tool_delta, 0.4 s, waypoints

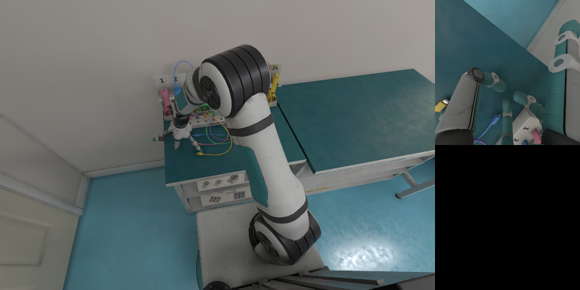R -187 733 526, -20 97 10, 16 -7 98, 21, tips 0 -19 132, 112 -36 130, 11 15 133, -11 15 133, -113 -37 129. Base. Head -10 56. Camera 756, 0 83 56, 100 0 0

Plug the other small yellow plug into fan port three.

R499490498500500500499t500500501i502499499m500500500r500500500l500500500 B500500500
